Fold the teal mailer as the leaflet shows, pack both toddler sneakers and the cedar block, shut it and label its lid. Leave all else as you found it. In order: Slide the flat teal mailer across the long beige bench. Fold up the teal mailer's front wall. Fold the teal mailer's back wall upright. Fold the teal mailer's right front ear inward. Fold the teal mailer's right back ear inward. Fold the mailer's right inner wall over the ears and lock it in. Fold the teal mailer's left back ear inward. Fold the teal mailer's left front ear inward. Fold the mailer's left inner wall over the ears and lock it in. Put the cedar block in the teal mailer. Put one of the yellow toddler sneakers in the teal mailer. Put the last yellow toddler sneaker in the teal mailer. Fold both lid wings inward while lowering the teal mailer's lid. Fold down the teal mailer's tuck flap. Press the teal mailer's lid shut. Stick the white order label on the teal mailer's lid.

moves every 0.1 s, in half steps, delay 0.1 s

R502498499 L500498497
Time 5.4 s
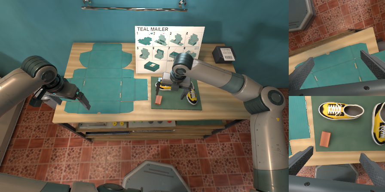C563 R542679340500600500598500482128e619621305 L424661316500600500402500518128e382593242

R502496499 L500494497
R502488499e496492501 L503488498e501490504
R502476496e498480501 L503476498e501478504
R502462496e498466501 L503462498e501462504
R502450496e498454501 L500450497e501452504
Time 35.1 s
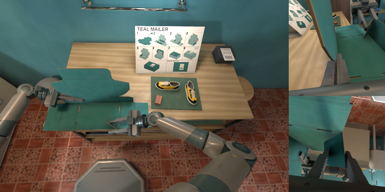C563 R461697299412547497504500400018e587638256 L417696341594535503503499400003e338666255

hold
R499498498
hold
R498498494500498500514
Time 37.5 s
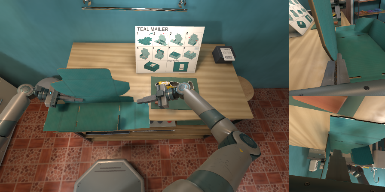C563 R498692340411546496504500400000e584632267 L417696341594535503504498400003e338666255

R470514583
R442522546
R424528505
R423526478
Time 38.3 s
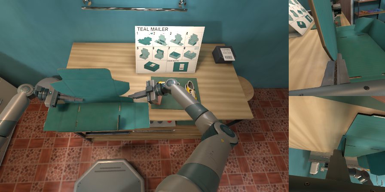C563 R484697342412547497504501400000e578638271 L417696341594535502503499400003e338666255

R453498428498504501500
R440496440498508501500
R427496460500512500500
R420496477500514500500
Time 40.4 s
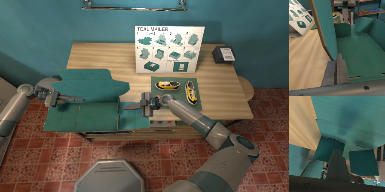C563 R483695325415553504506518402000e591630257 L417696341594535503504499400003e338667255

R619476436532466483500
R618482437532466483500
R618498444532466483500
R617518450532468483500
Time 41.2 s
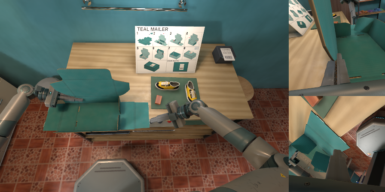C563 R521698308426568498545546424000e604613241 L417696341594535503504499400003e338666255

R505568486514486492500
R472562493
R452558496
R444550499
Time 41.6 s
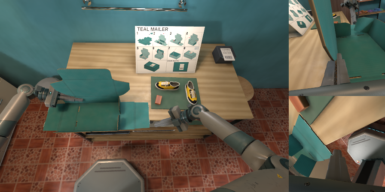C563 R523709306429570497552550431000e601619242 L417696341594535503504499400003e338666255

R449522498
R458490497
R470454497
R475430496
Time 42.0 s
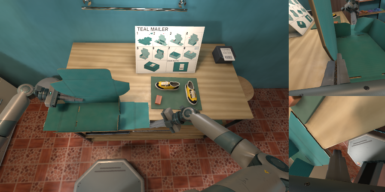C563 R515713306430571497553550431000e600622244 L417696341594535503503499400003e338666256

R469414498
R463406498
R453402498
R449402498498502501500
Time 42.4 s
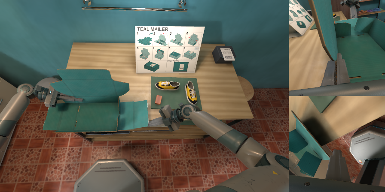C563 R511700306430571498553550431000e602615244 L417696341594535503503499400003e338666256

R440404500497502500500
R433406500496506498513
R424418495496510498500
R416434485498516497540
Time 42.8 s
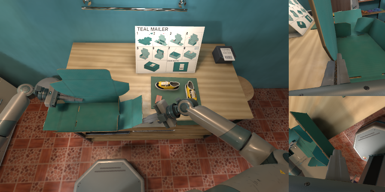C563 R501685306430572498552548430011e603613247 L417696341594535503504499400003e338667255

R412454476500522500529e492506519
R408468471501530502531
R405480466502534506500
R406486465503536510514
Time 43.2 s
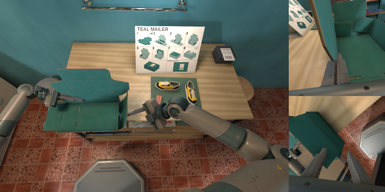C563 R487678303432573507543548423071e601615249 L417696341594534503503499400003e338666256

R430490473503526510500
R455494484502514509508
R460510493506502505500
R444528495511494504509
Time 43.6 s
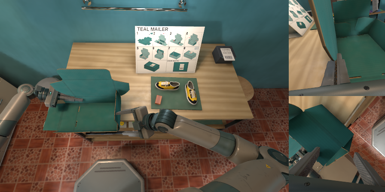C563 R477676299430569517530550419093e599621249 L417696341594534502503499400003e338666256

R436540501518492504500
R440540507522492503500
R457534520523484498500
R470528527521476492496
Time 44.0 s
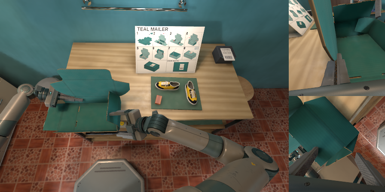C563 R467682300427565521531559425102e592632250 L417696341594535503503499400003e338666256

R482522529514474479500
R484520522506480471491
R488518514497492460500
R492518509491502454497
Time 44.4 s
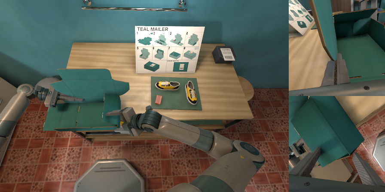C563 R464686304432572517547560435089e586635260 L417696341594535504504499400003e338666255

R492518506488506451500e421530594
R495520504490510450500e412526596
R497520502490510450500
R501518502492512449500
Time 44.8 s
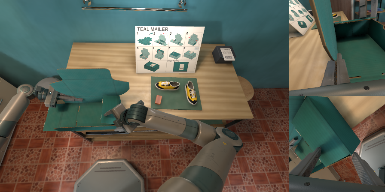C563 R463690305457589514559539429086e573640275 L417696341594535504505499400003e338666255

R502518503493514448500
R507516502494512449506
R515514496492504456500
R526512491490492463515
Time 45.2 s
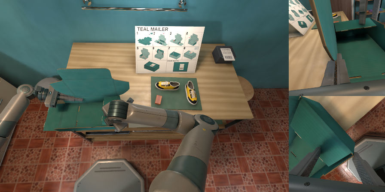C563 R463692305483598512563520425092e557643287 L417696341594535504505499400003e338667255

R531508492490476473500
R532506499491464482505
R530504507493456488500
R525504514495452494500
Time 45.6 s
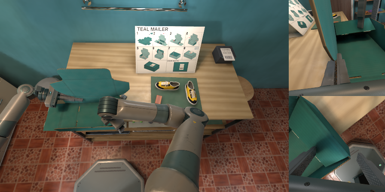C563 R467694304494600506574509433112e555639292 L417696341594535504504499400003e338666255

R522504519496450495500
R517504522498450497500e512466519
R509504526498450497500e504468522
R504506529499450496494e498470524
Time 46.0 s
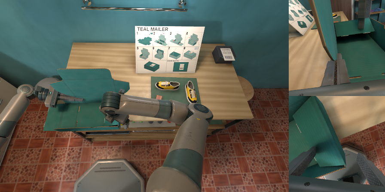C563 R470694308495600502590506457112e557634294 L417696341594535504505499400003e338667255

R498508531499450496500
R494510532499450496489
R485514534500450493500
R481520534500454493484
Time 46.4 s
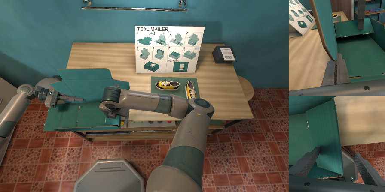C563 R470696313496600500599504484095e555630298 L417696341594535504505499400003e338667255

R485534526500466493500
R495546516501480494479
R509546506
R521536502502496499479
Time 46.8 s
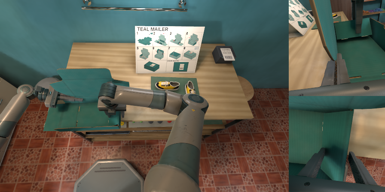C563 R468701317500600499600500503058e551631300 L417696341594535504505499400003e338667255

R529520498
R530508500
hold
R517502500500502497476
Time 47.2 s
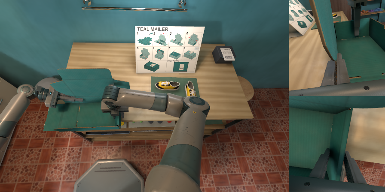C563 R471704317499600500600501505038e555632298 L418696341594535504505499400003e338667255

R512502499500502497500
hold
hold
hold
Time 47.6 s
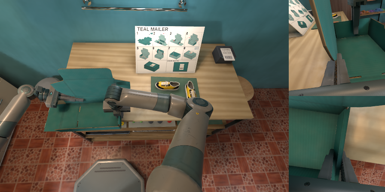C563 R472704317498600500600502505017e556631297 L418696341594535504505499400003e338667255

hold
R508504497499502496492
R508504497499502496492
R505504496499502496493
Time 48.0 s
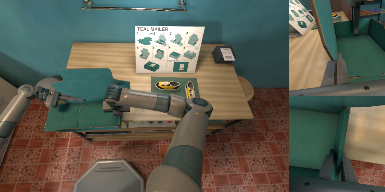C563 R473704317498600501600502504010e556631297 L418696341594535504505499400003e338667255

R503504498500502497495
R503504498499502498497
hold
R500510497
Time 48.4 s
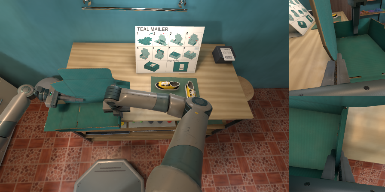C563 R473704317500600501600500505009e555631298 L418696341594535504505499400003e338667255

R500518497
R498528497
R498538497
R496542498
hold
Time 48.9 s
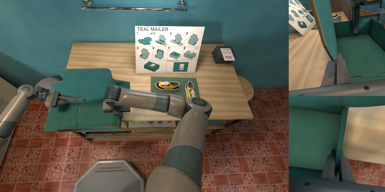C563 R473704317500600501600500505010e555632298 L418696341594535504505499400003e338667255

hold
hold
hold
hold
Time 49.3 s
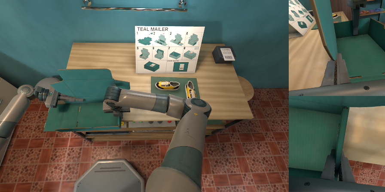C563 R473706318500600501600500505009e554632297 L418696341594535505505499400003e338667255

hold
hold
hold
R500500500500500500500
hold
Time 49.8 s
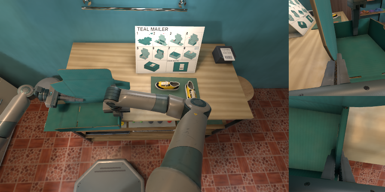C563 R473706318500600501600499505009e554632298 L418696341594535504505499400003e338667255

hold
hold
hold
R500498497500500500500
hold
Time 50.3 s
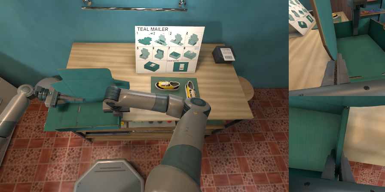C563 R472706318500600501600500505009e554632297 L418696341594534504505499400003e338667255

hold
hold
hold
R502498499500500500511
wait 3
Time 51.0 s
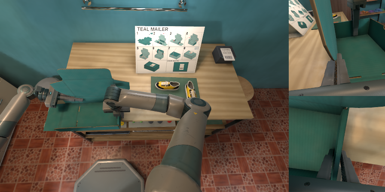C563 R473706318500600501600500505020e555632297 L417696341594534503504499400003e338667255

R498500501507502500500
R498506504518504501500
R497504510531502502500
R498492514541502502500
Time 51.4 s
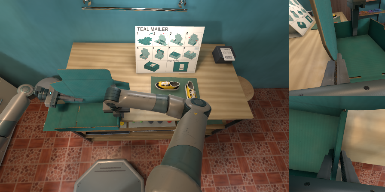C563 R472706318500600506600500504020e555633296 L417696341594534503504499400003e338667255

R496482521544500502500
R496480528547500502500
R497484532547500502500
R498488534547500502500
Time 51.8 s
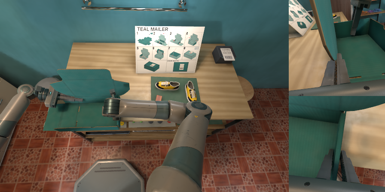C563 R472704322499595530600500504020e557636293 L417696341594534503504499400003e338667255

R499490536547500502500e504520482
R500490537547500502500e502520483
R499492538547500502500
R498492537547500502500
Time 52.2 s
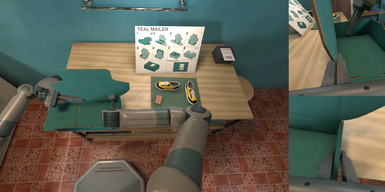C563 R472703328498585553600500504020e557639290 L417696341594534503504499400003e338667255

R498492537547500502500
R498492537547500502500
R498496531540500500500e494524482
R499510518527500500500e493518488
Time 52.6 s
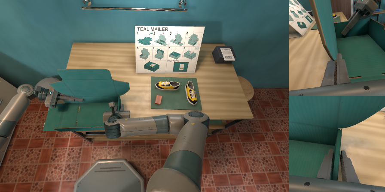C563 R471702335497568573600500503020e557645286 L417696341594534503504499400003e338667255

R499522508
R500534500
R500534497 L499500498
R502532499
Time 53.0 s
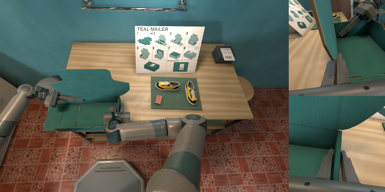C563 R471704336497563578600500504020e556646285 L417695341594534504504500400003e338667255

hold
hold
R504508505
R505484506
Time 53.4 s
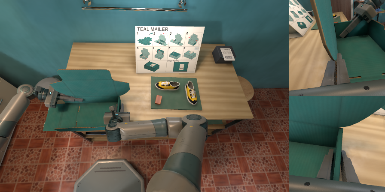C563 R471705336496566575600501504020e556645286 L417696341594534503504499400003e338667255

R505470506
R504470505e501498502
hold
hold
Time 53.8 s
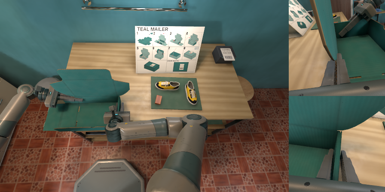C563 R471702337497563578600500504020e557645286 L417696341594534503504499400003e338667255

hold
hold
R499498498500500500480
hold
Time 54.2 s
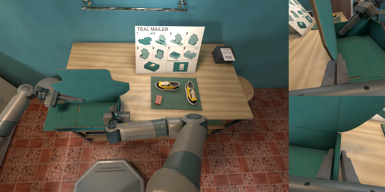C563 R471701337497562579600500504018e557645286 L417696341594534503504499400003e338667255

hold
hold
hold
hold
L500498497500500500500
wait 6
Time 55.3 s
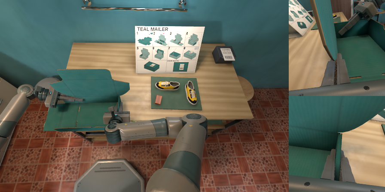C563 R471701337497562579600500504009e557645286 L418696341594534503504499400003e338667255

R502500499
L502498499500500500517
hold
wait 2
L495498496501500502510
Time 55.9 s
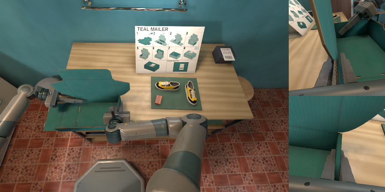C563 R471701337497562579600500504009e557645286 L418696341594534503504499400020e338667255

L467498490500502507500
L438500481501502512515
L419504476501500514500
L415506474501500514508
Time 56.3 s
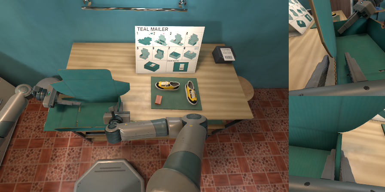C563 R471701337497562579600500504009e557645286 L412696339592538503503499400045e332665253

L417508472499500516500
L424508469501500514504
L451504454501500512500
L480502437
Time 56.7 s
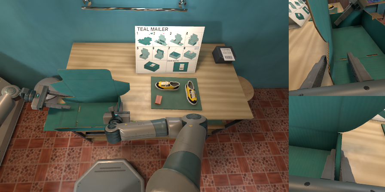C563 R471701337497562579600500504009e557645286 L399697335589546504504500400057e324661247

L516498428500500503500
L540498430500498500500
L561498442500494500500
R503498500 L573498458499490498500
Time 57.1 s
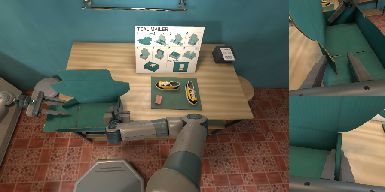C563 R471701336496562579600500505009e557645286 L400697324588547505505500400057e321663237

L582498479499488498500
L584498499499486498500
L581498522500484500500
L572498539500484500500
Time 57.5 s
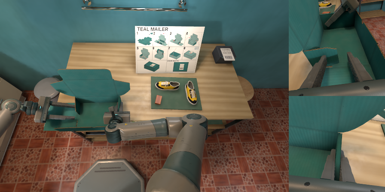C563 R471701337497562579600500504009e557645286 L413698321587547511512500401057e326667234

L556498551500486500500
L539498556502488499500
L522498543
L508498517
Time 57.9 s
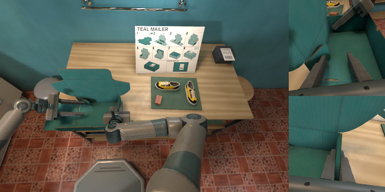C563 R471701337498562579600500503009e556645286 L422698329586547517520500402056e332669239

L483498470500504500500
L455496434500510500500
L417496432500516500500
L387494450500518500481
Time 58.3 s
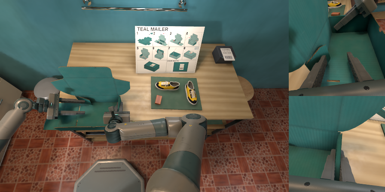C563 R471701337497562579600500503009e556645286 L417697324587547515517500401057e327667234

L374488455500516500500
L374482442500514500480
L381474424500514500500
L390472413500512500492
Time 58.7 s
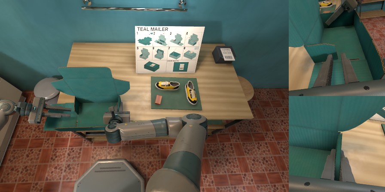C563 R471701337497562579600500504009e557645286 L399696317588547508510500400017e315659228

L408476404500510500500e440450423
L432484396500508500492
L465492386
L494500389
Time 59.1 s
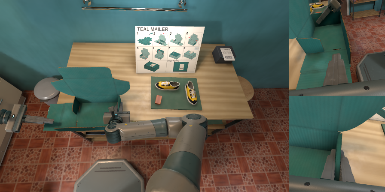C563 R471701337497562579600500504009e557645286 L384693301588547504504500400000e305651214

L532512419
L559522458
L576526498
L576524525
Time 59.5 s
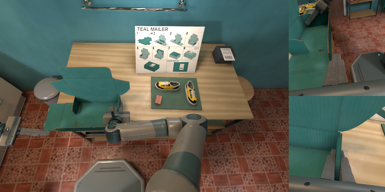C563 R471701336497562579600500504009e557645286 L389695289588547503504500400000e306652207

L556516548
L536506565
L528500574
L534498575500502500500
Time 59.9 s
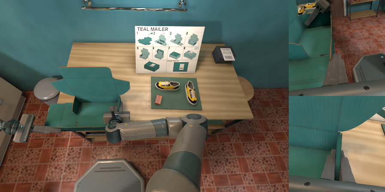C563 R471701337498562579600500503009e557645286 L398698299588547503503500400000e312658216

L549498566500504500500
L562496553500508500500
L575496534501512502500
L581496514501516502500
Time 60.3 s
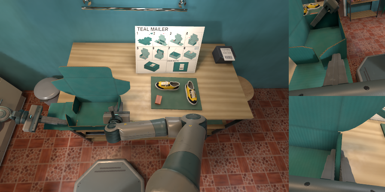C563 R471701337498562579600500502009e556645286 L405698308588547500500499400000e318662229

L582498489503518500500
L577498470500518500500e541524524
L564498455500514500500
L546498448500512500500
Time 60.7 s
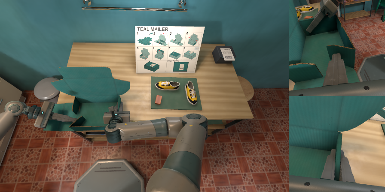C563 R471701337497562579600500504009e557645286 L418697306588547491490500400000e325666234

L527500460
L514500475
hold
hold
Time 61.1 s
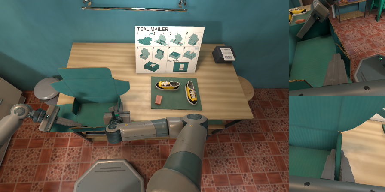C563 R471701336496562579600500505009e557644285 L422697301587547488486500401000e325667233

hold
L474498532503498500500
L444496562507496502500
L404492572516502505500
